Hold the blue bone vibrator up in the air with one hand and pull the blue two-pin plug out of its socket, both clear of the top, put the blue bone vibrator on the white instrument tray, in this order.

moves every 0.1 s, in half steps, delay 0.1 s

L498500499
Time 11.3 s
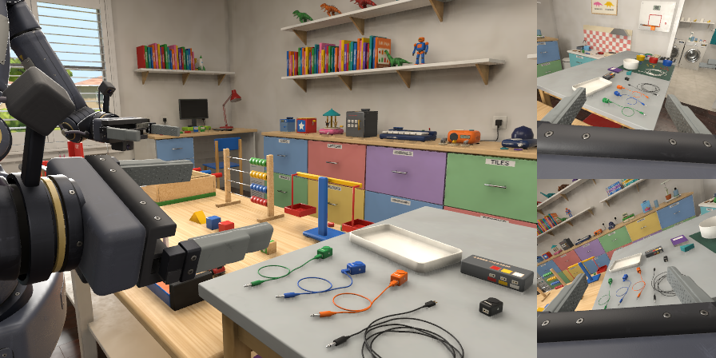C511 R490523336572507569564533430110e436443310 L445517453589507455455500411110e361442468

R503502509498498503500 L502500497498500503500
R511508527494494506460 L510504492494498506460
R521514545487490508460 L519506489490496508460
R531520559483486515460 L526510486487494513460
R537526572479484517500 L531512482485494516460
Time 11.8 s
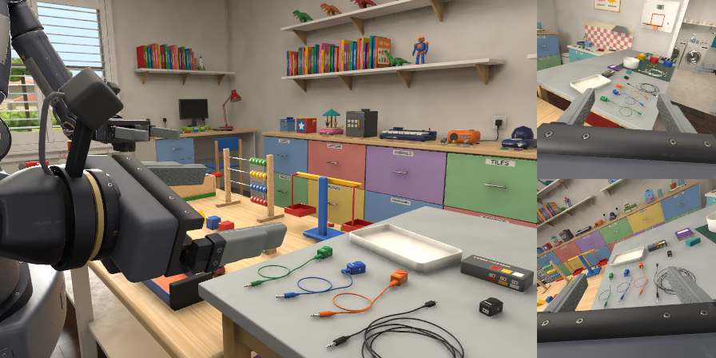C511 R494526345566517573566532432110e435441313 L449518450590510457458491410071e362442468

R538530580475484517500 L535514480482492520460
R542532585471486519460 L539514478480492520462
R545532587471488519460 L540514476480492520500
R547534588469492518462 L541516477480492520500
R547536586467496517500 L541516474479492522500
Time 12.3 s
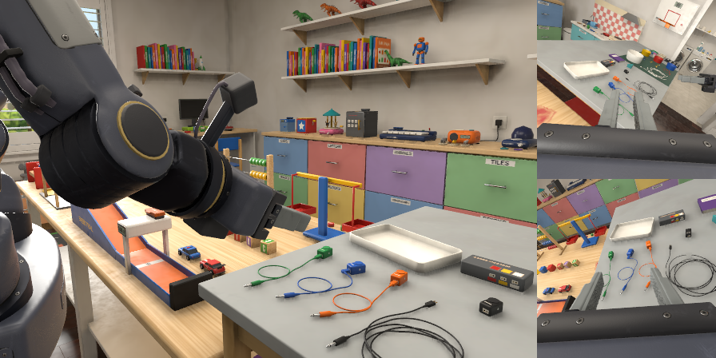C511 R506535367552545573570527433050e436441315 L459522445590518460467468411019e369443469

R548536587468502515500 L541514474479492522500
R548536584468508515500 L540514476481492521500
R545534577471510515500 L535514475482492520500
R539528564477512513500 L530512479483494518500
R531526554480514513500e552510556 L528510480485494516500
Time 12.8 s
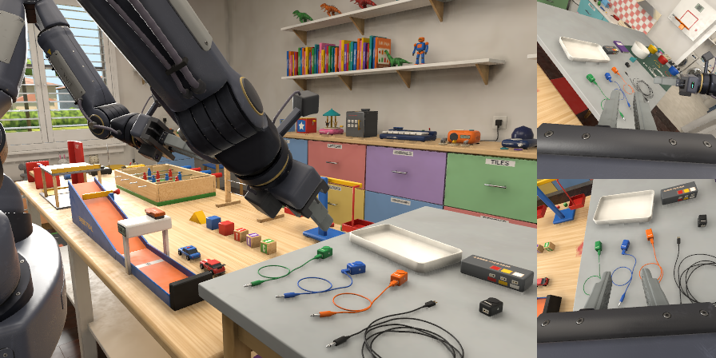C511 R518544388548568555563518424041e452446319 L470526438588528462481448417019e376444470

R533530555478516512500e547504586 L530512479482494517500
R538532563475520512500e551512593 L534514477481494518500
R543536562474524514500e560526587 L538516475480494520500
R541538558476524515500e560536580 L539514473480494520500
R536538550480524516500e554542574 L535512475480494520500
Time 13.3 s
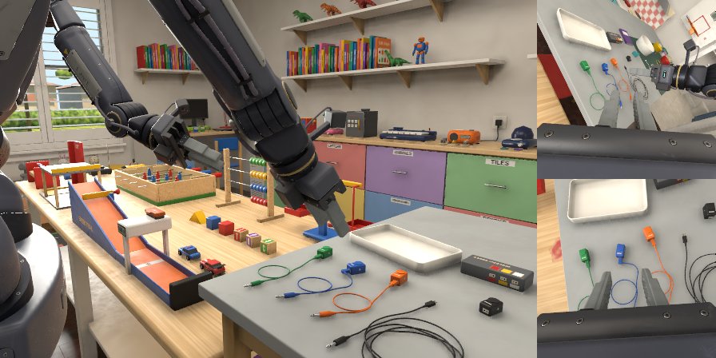C511 R528554403545584530546507412041e466451340 L480530432585536461496432427019e385446470

R532538545483522515500 L534512477482494520500
R526536536485518512500 L529510481485494516500
R522536529489514509500 L524508482487496513500
R518532519495508504500 L518506488491496511500
R516528513 L514504490493498507500
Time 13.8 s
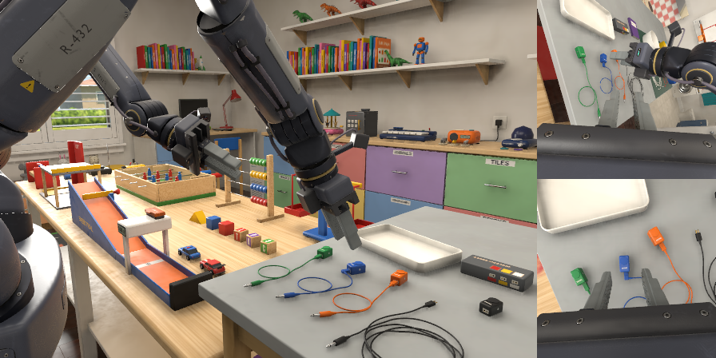C511 R535564413539591514532500405041e476462354 L487533428581543459509423437019e392449471

R510518507 L508502491495498504500
hold
hold
hold
hold
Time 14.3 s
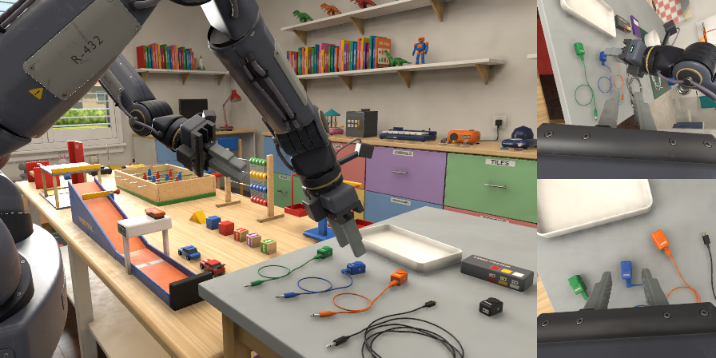C511 R537566414540591514532500405041e478463356 L489534427580543459511422439019e393450471

hold
hold
R497496498
L497498498
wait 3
R502516504
R507530507500502500500
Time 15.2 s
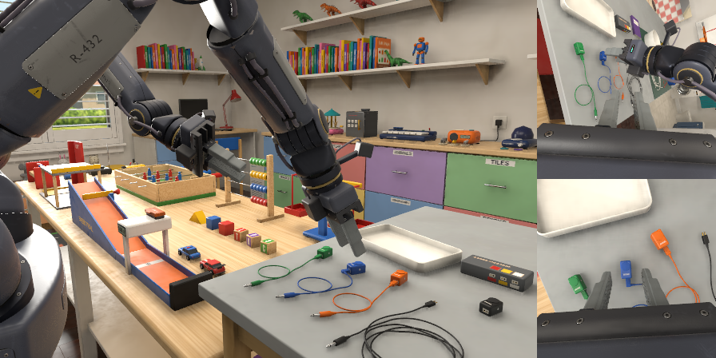C511 R537567414540591514532501405041e478464356 L488534426580543459511422439019e393450471

R512538508
R516534505
R512530503
R508520503
R502510501
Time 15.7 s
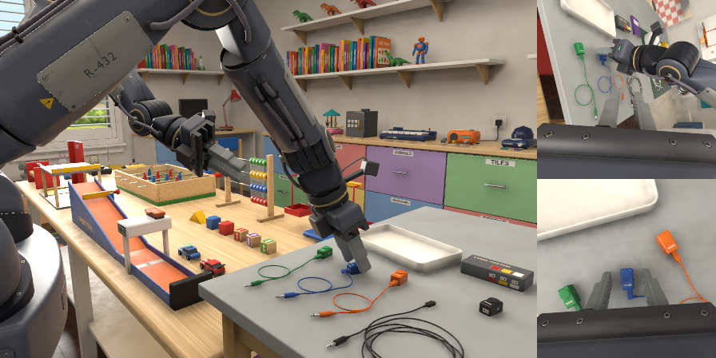C511 R540576415540591514531500405041e482470360 L488534427580543459511422439019e393450471

hold
hold
R498498499498500499460
hold
R498498499500500500500
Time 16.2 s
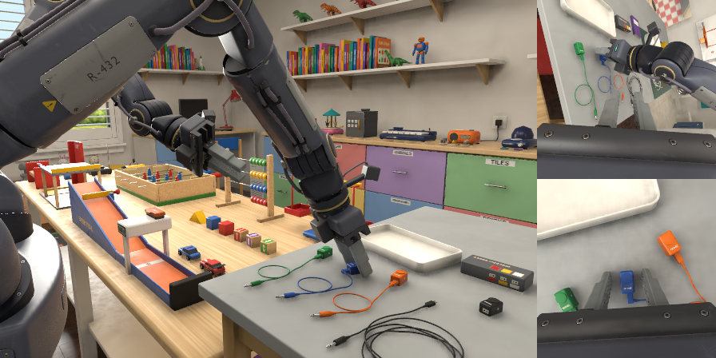C511 R540576415540591513531500405041e482470361 L488534427580543459511422439019e393450471

hold
hold
R499498502
hold
hold
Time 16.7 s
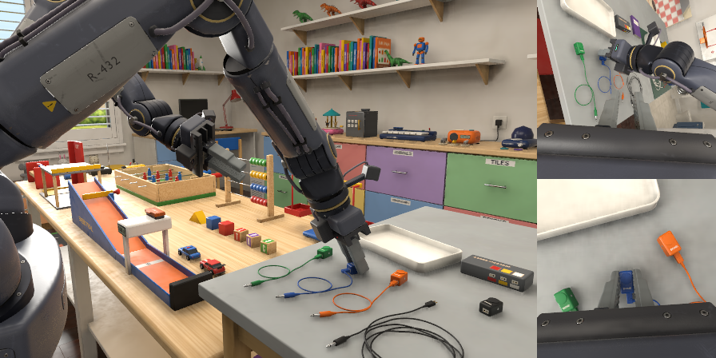C511 R540576415540591513531500405017e482470361 L488534427580543459511422439019e393450471

hold
R497486498503500502500 L510502492498500503500
R494474498507502507500 L525508483493498507500
R492464497513502513500 L539514473490496512500
R489460495517502518500 L548516467486496515500
R485454490522504524500 L557522461485494516500
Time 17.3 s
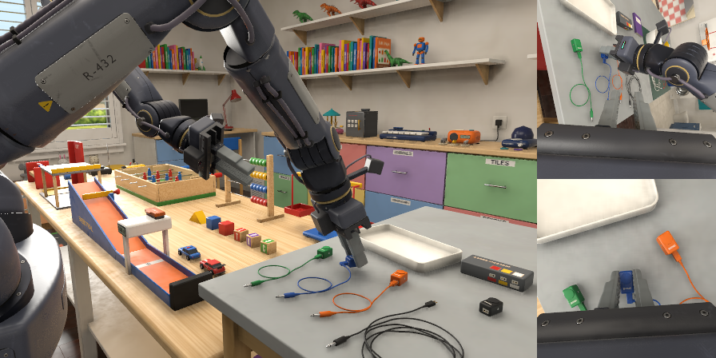C511 R539571415534592519530508405017e483469352 L495536423578546458517419444019e400454471

R480450487525504528500 L562526460482494517500
R477450480526504529500 L564528458482494517500
R474454481526504526500 L556528465485494516500
R476460482523504523500e503518426 L545526468486496515500
R478466483520504520500e506524432 L536522474488496511500
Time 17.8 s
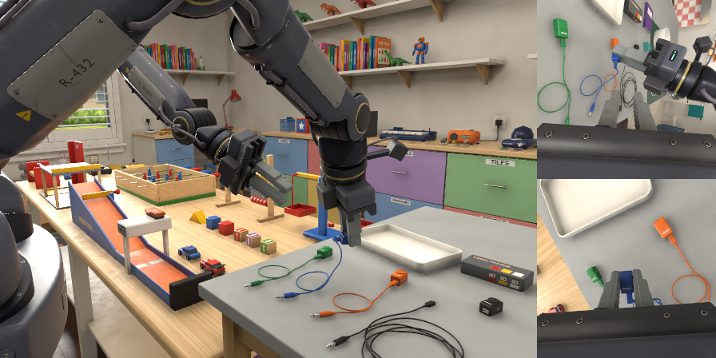C511 R534559411514592538521535409017e483470332 L511543413573551454532416457019e416467472

R483474486515502517500e506526447 L529520481493496507500
R487482491511500512500e503518466 L521512483495498504500
R492490495506500506500e502512482 L510508492
hold
hold
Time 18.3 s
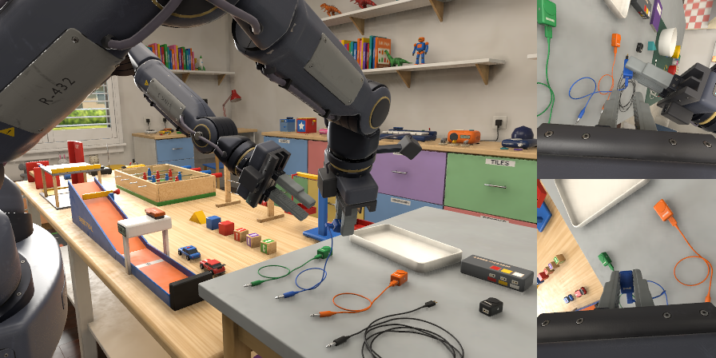C511 R531554408504588547516546413017e483474323 L517548408571552453538415463019e421472472

R497498501
hold
hold
hold
L497496501
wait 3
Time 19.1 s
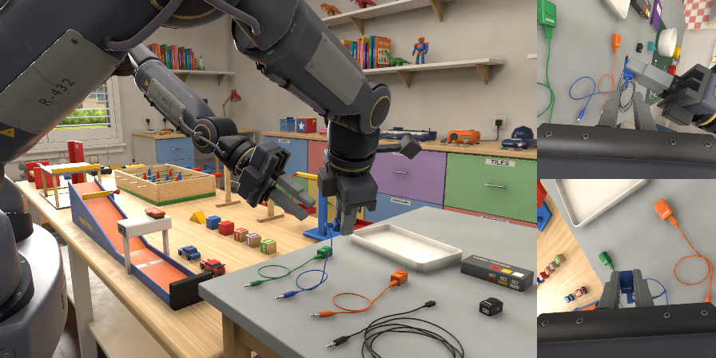C511 R531554408504588547516546413017e483474323 L517547409571552453538415463019e421472472

L508508491
L520518484
L527522482501500498500
L524518482
L520514484
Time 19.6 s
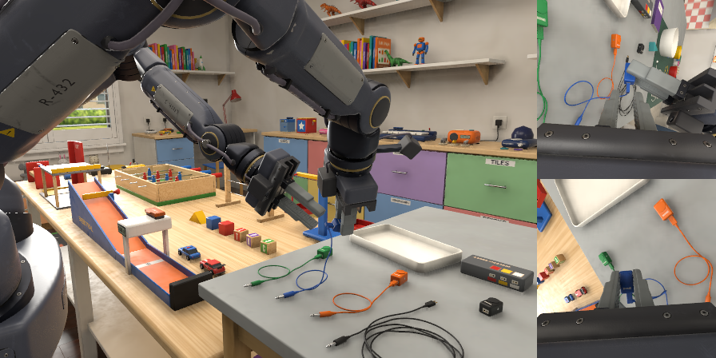C511 R531554408504588547516546413017e483474323 L522551405571552453537415462019e426476468

L514510490
L506506494
hold
hold
L497498501500500500481
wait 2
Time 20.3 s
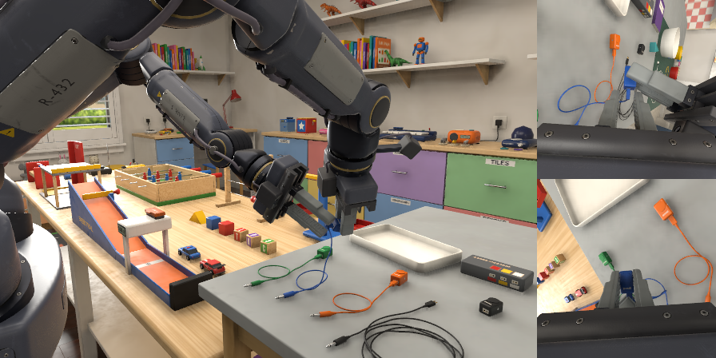C511 R531554408504588547516546413017e483474323 L524553404571552453537415462012e428477466

hold
hold
hold
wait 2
L491498499
L488496497
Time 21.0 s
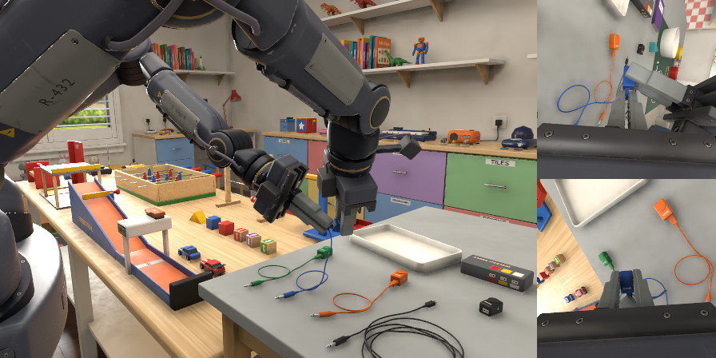C511 R531554408504588547516546413017e483474323 L524553404571552453537415462004e428477466

L484494495
L482494495
L478494493
L480492494
L482492495
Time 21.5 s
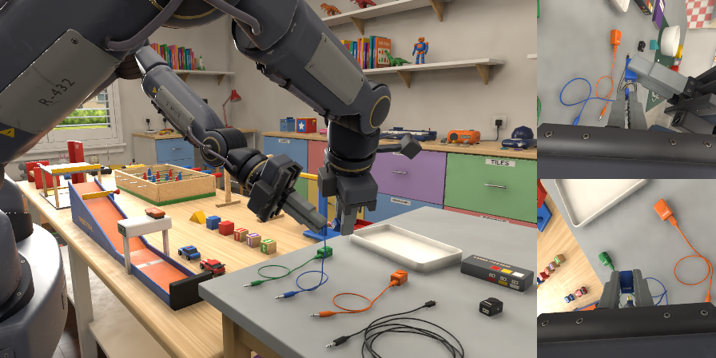C511 R531554408504588547516546413017e483474323 L521552402571552453537415462004e427472463

L483492496
L489496498
hold
hold
L497498501
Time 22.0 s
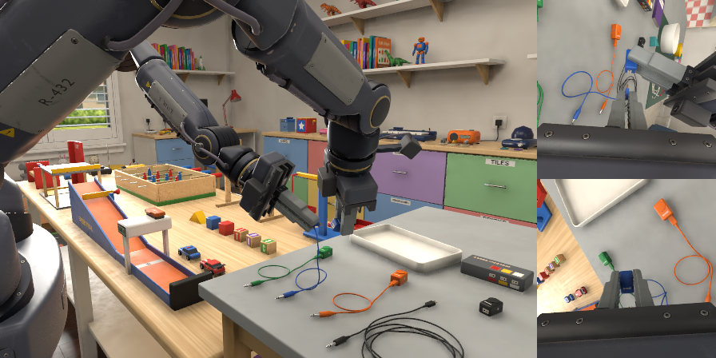C511 R531554408504588547516546413017e483474323 L518551402571552453537415462004e426470462

R499498502 L497498501502500501500
R512500508496498495500e511514509 L499506502502498504500
R528500516494494491500e520524518 L502514504503496509500
R546500525490492486500e525528535 L507524507505492515500
R560500530488490482500e525526553 L512528510508490517500
R574504537484486477500 L517534514512488522500
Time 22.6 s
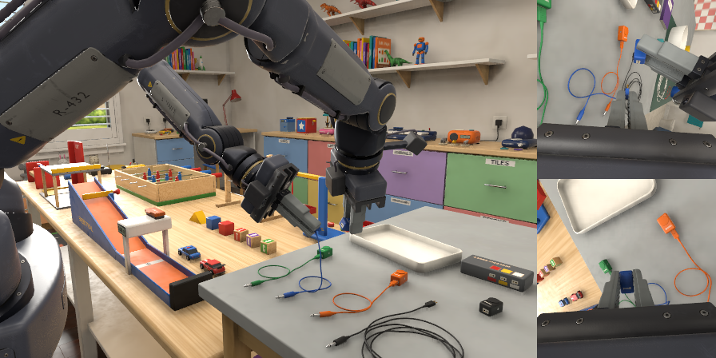C511 R539554412508590543523540411017e488479329 L520555403569559457545420462004e428471459

R582506542482484473500 L522534517511488527500
R582512542482484473500 L523532520511486527500
R579516540483486475500 L523530520511486524500
R572522536485486476500 L520528513510488521500
R563526532487486477500 L517526514508490520500
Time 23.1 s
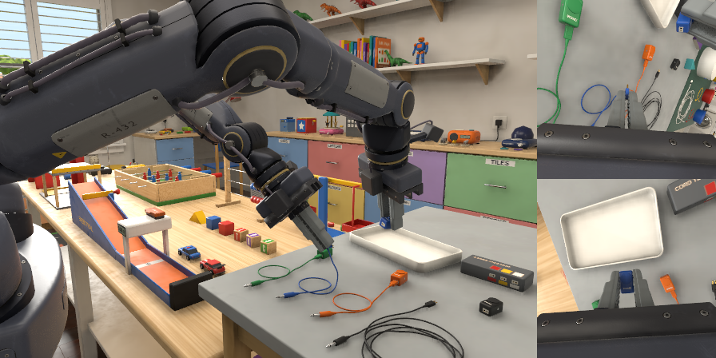C511 R560558422522592531541520411017e493489350 L526564407557577471566436461004e434477453

R553532528487488480500 L514524512508490520500
R543536521488490482500 L511520512508490517500e522534488
R531540515489492483500 L511520509507492514500e519534489
R522540510491492485500 L508518510506494513500e518530488
R513536506 L504516505505494511500
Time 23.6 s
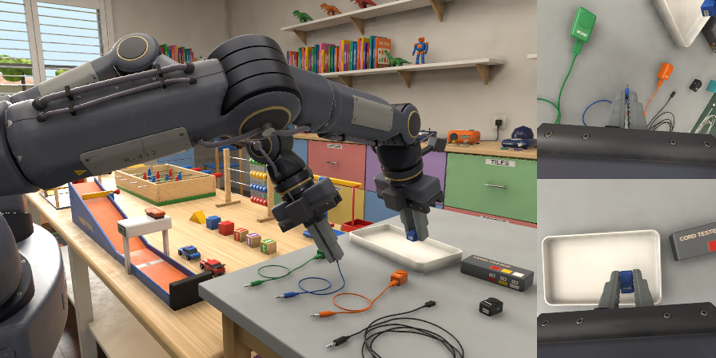C511 R572568428534591524552503414017e495500362 L530570410546587481578450462004e439484449

R505530503 L502514504503494507500
R501524503 L501514503502498504500
R499520502 L501514503
L499508502500500500500
hold
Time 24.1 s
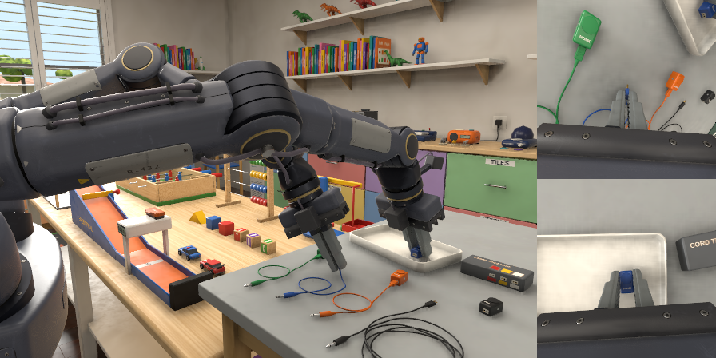C511 R573575429536590523553500415017e495504364 L531575411542589484582455463004e441488447

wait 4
R496500499
hold
hold
hold
R496500499500500500519 L499498502500500500514
hold
L497498501
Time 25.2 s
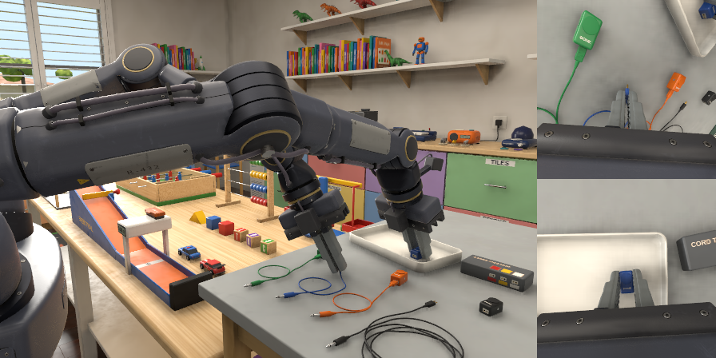C511 R573575429536590523553500415024e495504364 L531575411542589484582455464004e441488447

hold
hold
hold
hold
hold
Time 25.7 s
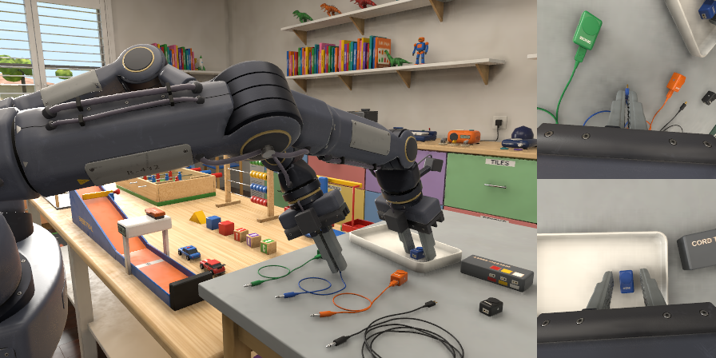C511 R573575429536590523553500415036e495504364 L531575411542589484582455464014e441488447

hold
hold
R496488499 L494490501
R492474495 L491474503
R486456488 L481456507
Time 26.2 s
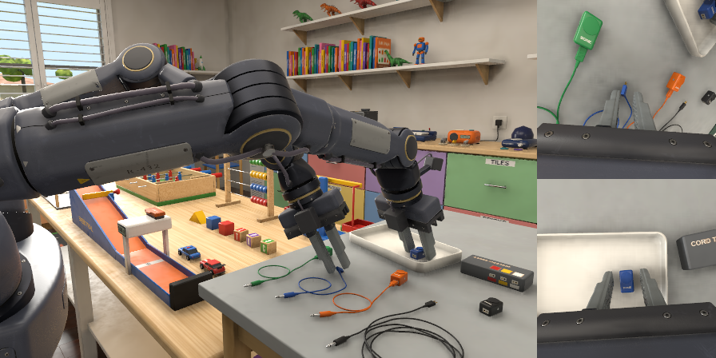C511 R573573428536590523553500415036e495502363 L530573411542589484582455464018e440486447

R477444480 L472444510
R468438472 L460440514
R463434461 L449434519
R464440460 L449440519
R469450467 L458450516
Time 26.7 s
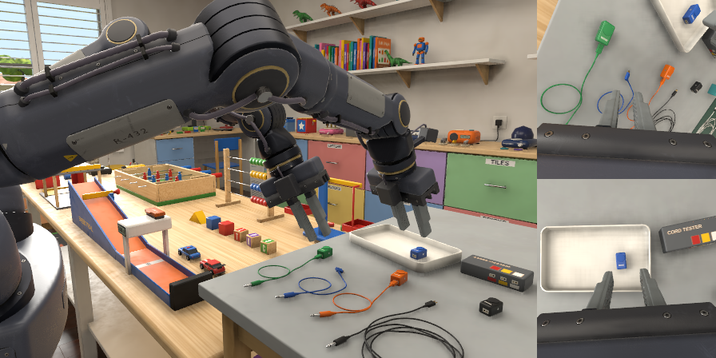C511 R566558420537590523553500415036e492486350 L520557415542589484581455464018e430471453

R478466479 L472468510
L487484506
hold
hold
hold
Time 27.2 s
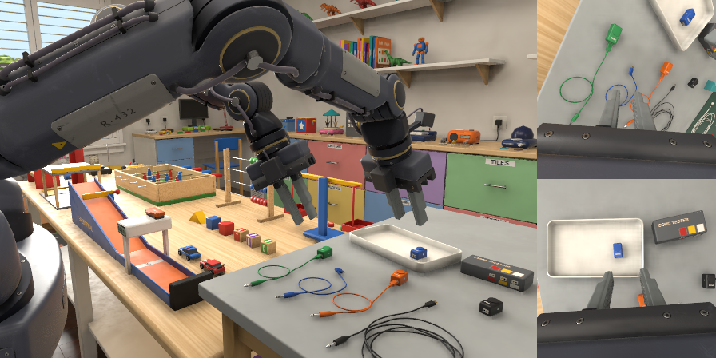C511 R563554418536590523553500415036e491482347 L517553416542589484582455464018e427468455

hold
hold
hold
hold
hold
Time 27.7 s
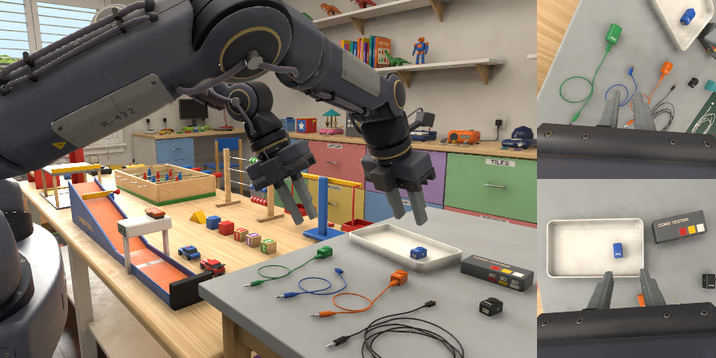C511 R563554418536590523553500415036e491482347 L517553416542589484582455464018e427468455

hold
hold
hold
hold
hold
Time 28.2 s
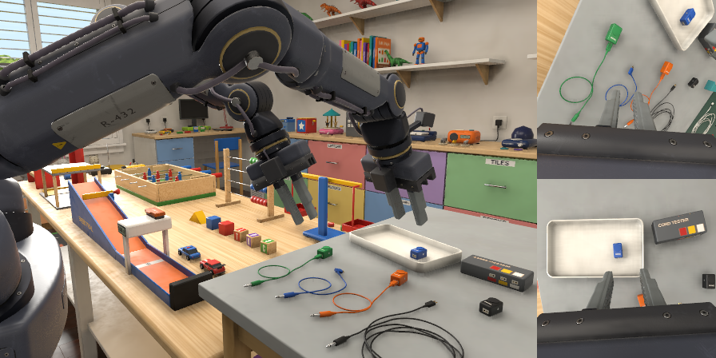C511 R563554418536590523553500415036e491482347 L517553416542589484582455464018e427468455

hold
hold
hold
hold
hold
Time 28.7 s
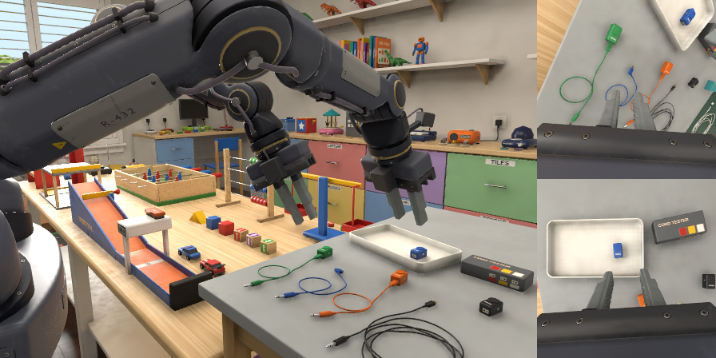C511 R563554418536590523553500415036e491482347 L517553416542589484582455464018e427468455

done
